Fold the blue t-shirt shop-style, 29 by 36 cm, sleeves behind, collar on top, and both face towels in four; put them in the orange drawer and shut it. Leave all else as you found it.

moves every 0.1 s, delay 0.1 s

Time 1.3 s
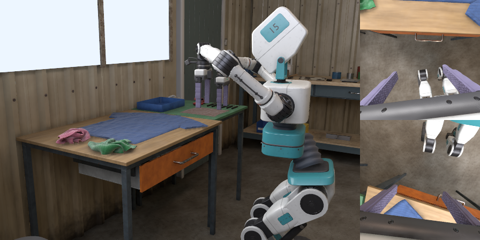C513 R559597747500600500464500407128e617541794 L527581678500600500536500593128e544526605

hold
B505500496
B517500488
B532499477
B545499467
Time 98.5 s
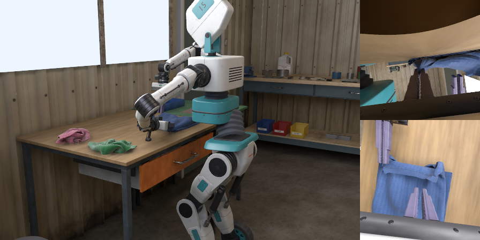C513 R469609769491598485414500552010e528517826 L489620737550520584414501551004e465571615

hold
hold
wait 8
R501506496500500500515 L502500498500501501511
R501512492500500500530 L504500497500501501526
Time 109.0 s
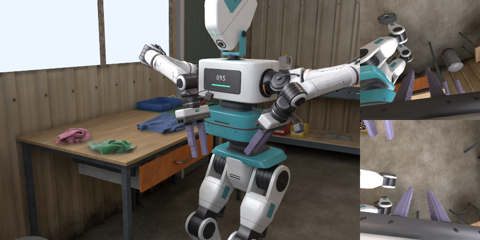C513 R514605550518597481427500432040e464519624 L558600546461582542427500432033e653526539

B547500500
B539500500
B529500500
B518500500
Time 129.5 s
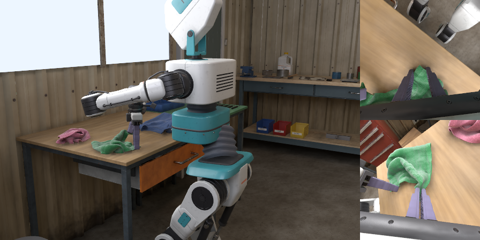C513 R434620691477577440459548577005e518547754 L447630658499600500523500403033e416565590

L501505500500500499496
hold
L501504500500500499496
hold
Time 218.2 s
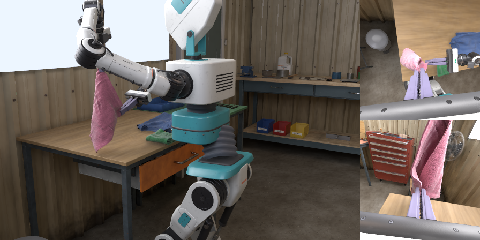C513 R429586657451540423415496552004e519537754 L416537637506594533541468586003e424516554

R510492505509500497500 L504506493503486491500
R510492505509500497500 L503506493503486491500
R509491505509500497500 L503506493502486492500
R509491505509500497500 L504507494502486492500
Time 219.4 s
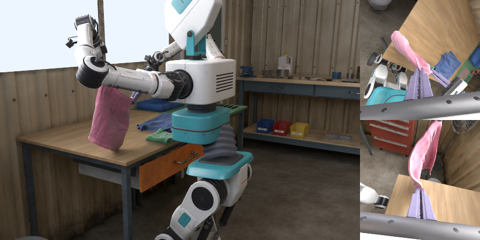C513 R444573663457575449415487551004e530491734 L423547627520584551467456584003e431530533

R514490502511502495500 L507511490502488488500
R514489502510501495500 L507510491502488488500
R514489502510501496500e512484480 L508510491503488488500
R514490502511502496500e511487483 L508511491503488488500
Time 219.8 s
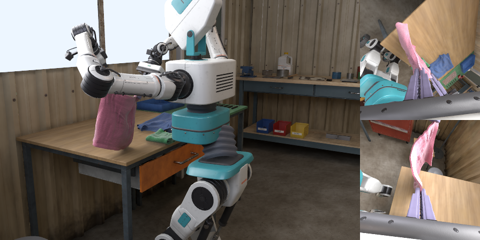C513 R450569664462584463416484551004e535481724 L426552623524577559445462574003e437537524

R515490502511502496500e509490486 L508510491502487487500
R514490502511501496500e507491488 L507510491502487487500
R514490503510501496500e505493489 L507510491503488488500
R514490502510502496500e504494490 L508510490503488488500
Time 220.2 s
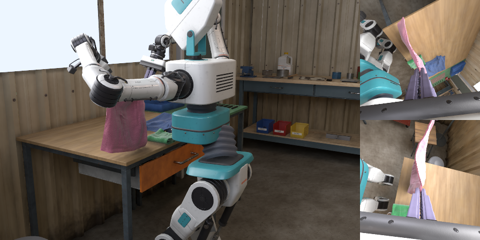C513 R457564665466592478416481551004e539477718 L429556619526570567425471560003e446543517

R513490502510502496500e502496491 L507510491502489489500
R508494501506501497500e500498495 L504506495501493493500
R503498501502500499500
hold
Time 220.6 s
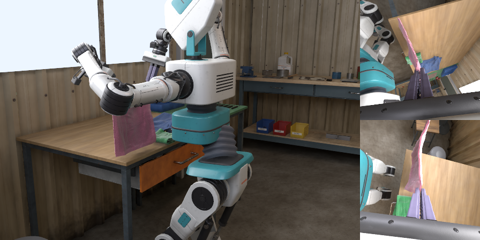C513 R460562666469594488416479550004e540476715 L431559617526565571416479550003e453547513

L500500500
hold
hold
hold
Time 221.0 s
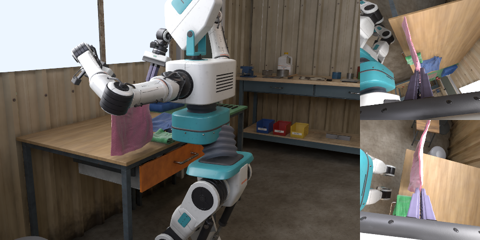C513 R460562666469594488416479550004e540476715 L431559617526566571416479550003e453547513

hold
hold
hold
hold
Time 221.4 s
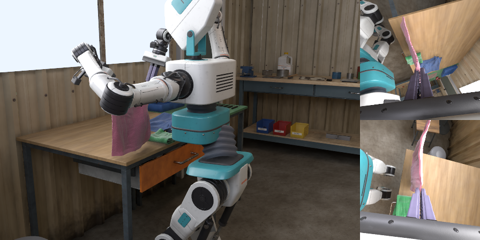C513 R460562666469594488416479550004e540476715 L431559617526566571416479550003e452547513

hold
hold
hold
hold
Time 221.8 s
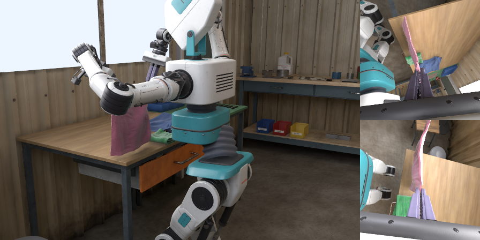C513 R460562666469594488416479550004e540476715 L431559617526566571416479550003e452547513

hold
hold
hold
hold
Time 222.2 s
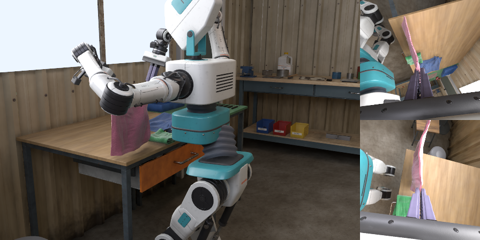C513 R460562666469594488416479550004e540476715 L431559617526566571416479550003e452547513

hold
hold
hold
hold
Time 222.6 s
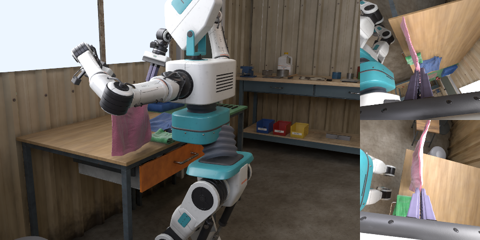C513 R460562666469594488416479550004e540476715 L431559617526566571416479550003e452547513

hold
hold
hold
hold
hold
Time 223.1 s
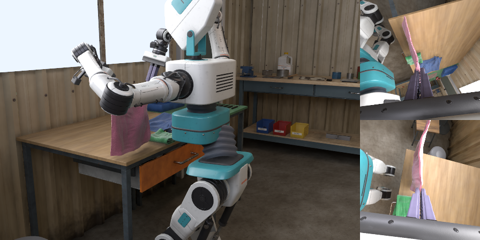C513 R460562666469594488416479550004e540476715 L431559617526566571416479550003e452547513

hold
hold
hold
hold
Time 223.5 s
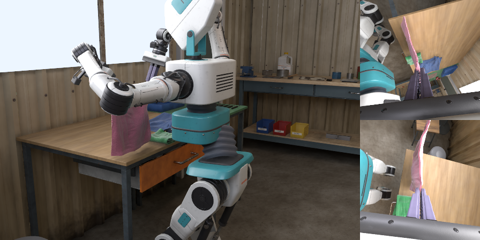C513 R460562666469594488416479550004e540476715 L431559617526566571416479550003e452547513

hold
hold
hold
R510501493500500499500e501501504 L510501493500500499500
R520502487499500498500e503503507 L520501486499500498500
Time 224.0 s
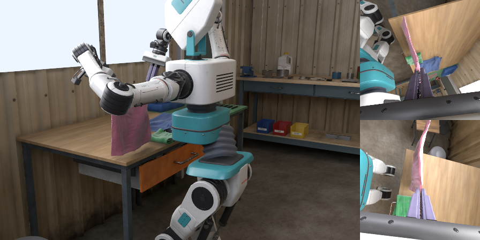C513 R461562665470594488416480550004e540476716 L432559616526566571416479550003e454547512

R525501485499500498500e504503508 L524501483499500498500
R524502486499500498500e502504509 L523502484499500498500e519514492
R521505488499500498500e499505509 L520505486499500497500
R518508490499500498500e496506509 L517508488499500497500
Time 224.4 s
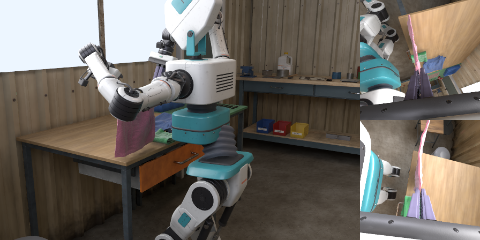C513 R471563659472595486415483551004e541478720 L442560609528566570415482550003e463553508

R517509490499500498500e494505508 L517509489498500498500
R515510491499500498500 L515510490498500498500
R507512496e492504505 L507512495
R500514500499500499500e486508508 L499514500
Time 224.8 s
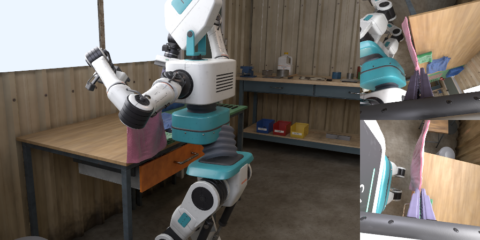C513 R478567655474596485415485551004e538479722 L448564605529566569415486550003e470556507

R495514503 L495515503
R493514504 L493514504
R486513508 L486512508
R477512513 L477512513
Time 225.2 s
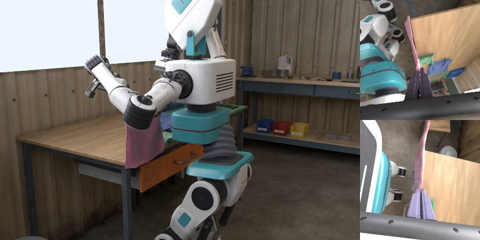C513 R476573656475596485415486551004e533482724 L446570606530566569415486551003e469555507

R473512516 L473512516
R473511517 L472511516
R474510516 L473511516
R474511516e486509503 L473511516
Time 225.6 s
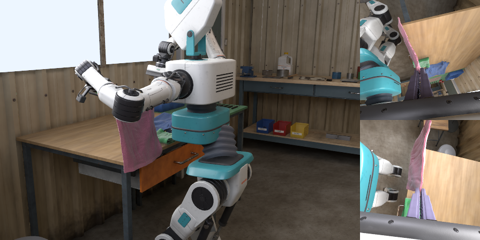C513 R464578663476596484415487551004e525487727 L434576613530566569415486551003e457549510

R474511516e486509503 L474511516
R473511516e486511504 L474511515
R474512516e485512504 L474512515
R474513515e485512503 L474513515
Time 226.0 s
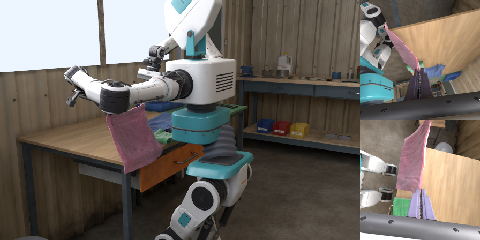C513 R452583670476596484415487551004e519492729 L422581620530566569415486551003e447546516

R475513515e485512503 L474513515
R475513515e486513503 L475513515
R475513515 L475513515
R475514515 L475514515
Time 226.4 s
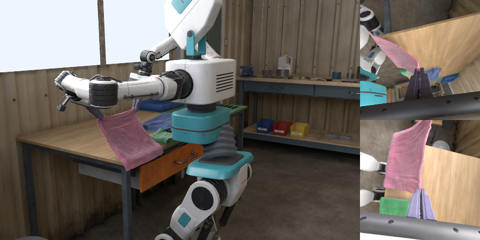C513 R441589677476596484415487551004e512498730 L411587627530566569415486551003e438543524

R474513515 L474513515
R476512514 L476512514
R486508509 L486508509e490496512
L496502503
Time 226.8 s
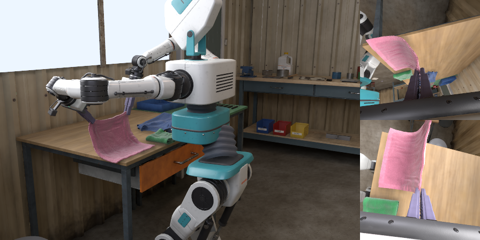C513 R431595683476596484415487551004e507504731 L401592633530566569415487551003e430542531

hold
R500499500 L500500499
hold
hold
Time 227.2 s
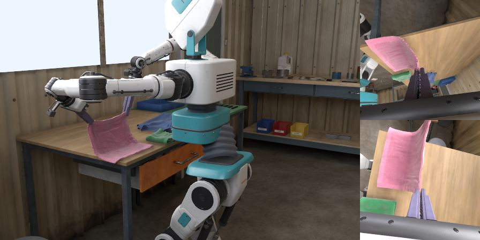C513 R430595683475596484415486551004e507504731 L400592633530566569415486551003e430542531

hold
hold
hold
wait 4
R504504497 L504504498501500502500
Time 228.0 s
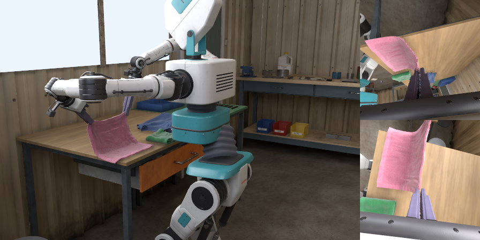C513 R430595683475596484415486551004e507504731 L400592633530566569415486550003e431542531

R508508495501500501500 L507508495502500503500
R510510494 L509510494502500504500
R510510494501500502500 L509511494502501504500
R510510495 L509511494502501504500
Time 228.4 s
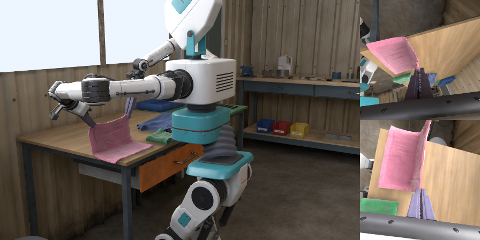C513 R434599681473595486415484551004e507502730 L404597631526566571416480550003e435543527

R511509495501500501500 L509510494503500504500
R513509493502500502500 L512511492503500504500
R515510491502500503500e502486486 L516511490503500506500
R517510490502500503500 L517511489504500507500
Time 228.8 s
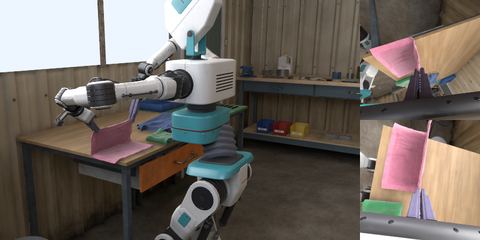C513 R440603678470595488416480550004e508498727 L409601628522564574418471549003e442546520

R517510490502500503500 L517511489504500506500
R517510491502500503500e500489486 L517511489504500506500
R517511491502499503500e498495491 L517511490504500506500
R515512492502500503500e495501495 L516513491504500506500
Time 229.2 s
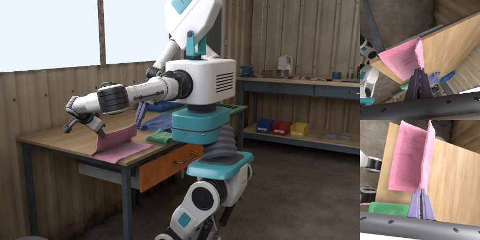C513 R447608674466593491417474549004e508494721 L417606623515561578421460547003e452548513

R514514493502500503500e492505498 L514515491503500506500
R513514493502500503500e490507498 L513516491503500506500
R512514493502500503500e489508497 L513516492504500507500
R512514493502500503500e488510497 L513516492504500507500
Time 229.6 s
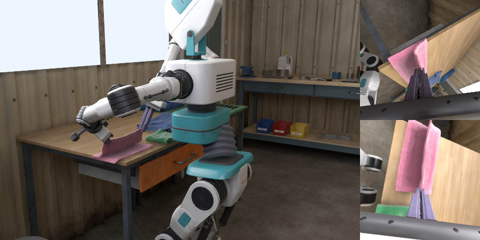C513 R453614671461592494418469548004e504496719 L423613619509558581426450544003e461548509

R511514493501500504500e487513499 L513516491504500506500
R509512494501500503500e488513500 L510515493503501505500e514505495
R506511496e490513500 L506513496502501504500
R505511497501500501500e491512500 L504512497502500504500
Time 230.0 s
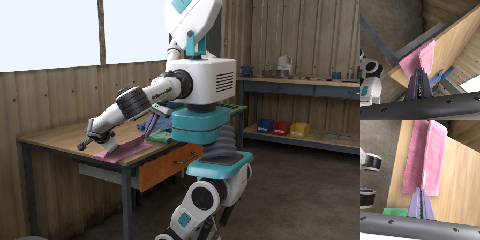C513 R457620668458591495419465548004e499502719 L428620616505554584430442542003e467550507

R505511498501500502500e490512500 L505513496502500504500e504501499
R505510497 L505512496502500504500e501499500
R504509497501500501500 L505512496502500503500e501500500
R503506498 L503508498501500502500
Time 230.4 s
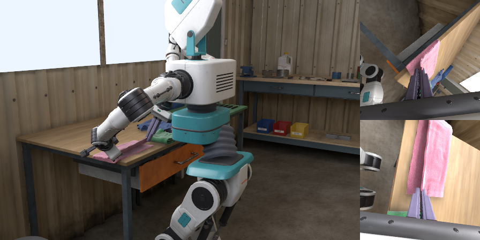C513 R459624667456590496420463547004e495507718 L430625615502552586434437540003e468551507

hold
R500500501
hold
hold
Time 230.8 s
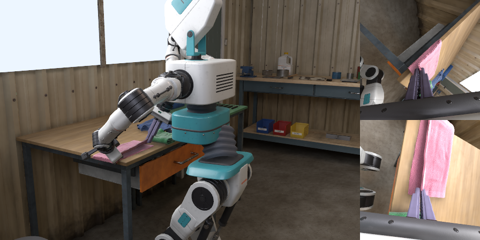C513 R460625667456590497420463547004e494508718 L430626615501552586434436540003e468551507

hold
R500499500500500500506 L500500500500500500506
R501499499499500500513 L501500499500500500513
hold
R501500499499501499521 L501499499501500500521
R501500499 L501499499
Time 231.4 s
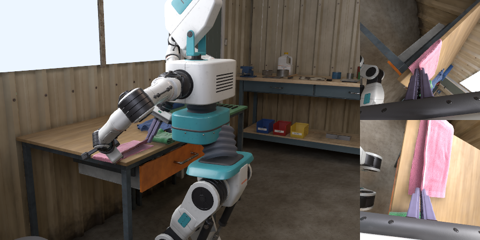C513 R460625667456590496420463548023e494508719 L430626614501551586434436540009e469551506

R502499499 L501500498500499500506
R505499498499500498500 L502498494
R508499496498500496500 L502497490
R509500496497500495500 L501496489
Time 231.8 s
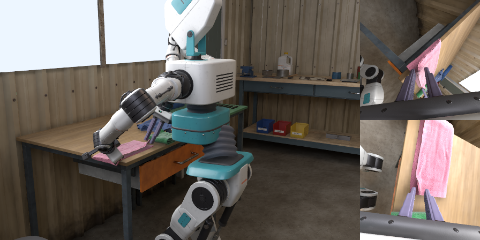C513 R461624666459591495419466549025e495507719 L431625612501551586434436539026e472550505

R510500496497500495500 L500496489
R510500496497500496500 L501496489
R509499496497500496505 L501496489500500499505
R505494500498500497500e507489499 L497496490500500494500
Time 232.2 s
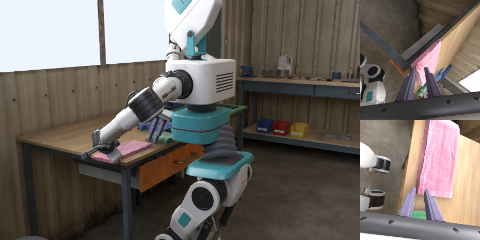C513 R466624664465593490417474550025e497506721 L431623607501551586434436539026e477550504

R502490504499500498507 L493495492500499489507
R502489506499500498500 L492496493500498486500
R501488507499500498503 L493496493500498485500
R501487507499500498500 L493495493500498485500
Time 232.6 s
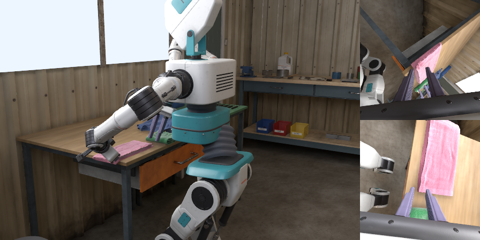C513 R467620666468594489417478551035e503499721 L429621604508550586423448537033e473548505

R501487506499500498503 L492495493500498486505
R501488506 L492496493500498486500
R500488506500500498503 L492496493500498486500
R501488507499500498500 L493496493499498486500
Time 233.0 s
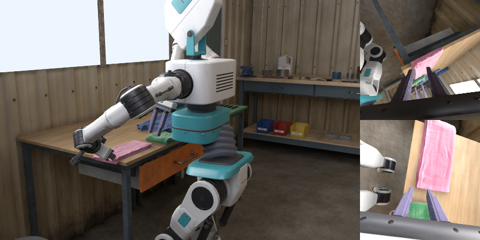C513 R467614668470595487416480551041e509493722 L425619600516548586412467535038e467548507

R501488508499500498503 L493496493499498485504
R502490514499499499500e519501519 L493499497499498484500
R503492520499498499500e523510531 L493503501498497484500
R504493524499498498500e526517537 L493504503497496483500
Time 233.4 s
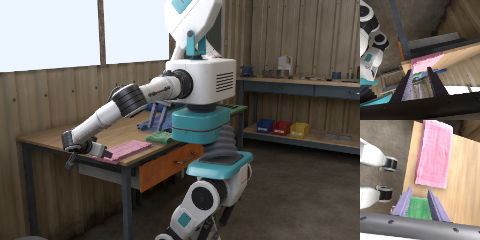C513 R468609673472595486415483550044e518494730 L422618598524544586406489532042e460548509

R504492524498499498505e528521537 L493504503497496483500
R504492524498499499500e529523534 L493505502497496483500
R504493524499498499503e529524530 L493504502497496483504
R504492524499498499500e529524526 L493504503497496483500
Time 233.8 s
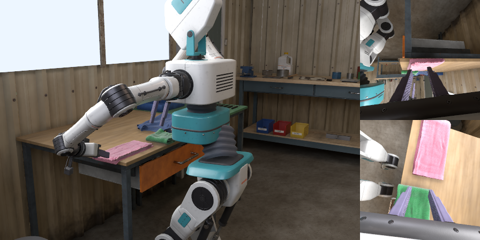C513 R470606684475595482414486549052e531504746 L419620599531541586405516526042e451548514

R504492524499499499503e528524522 L493504503497496483505
R504492524499499499500e525519515 L493504502497496483500
R504493524499498498503e524518513 L493504502497496483500
R503492523 L493504502497496484500
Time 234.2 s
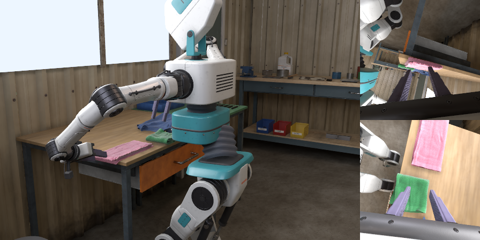C513 R472602695477595479412489547058e543513754 L416622600536536586411542520047e443550519

R504492523499499499503 L493505502497496483503
R504492524499499499500 L493505502497496483500
R504493524499498498500 L493504503497497483500
R505494523499498499500 L496504504496497484500
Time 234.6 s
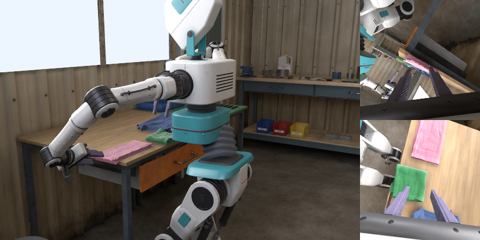C513 R473599705479595477411491545061e553518757 L413624601540530587424564512050e436552525

R506496522499498500503e519519506 L499505505495498484500
R507496523499498500500 L501505505495499484500
R507497523 L501505505495498485500e494508508
R506496522500498499500 L501505505495498485500e495510507
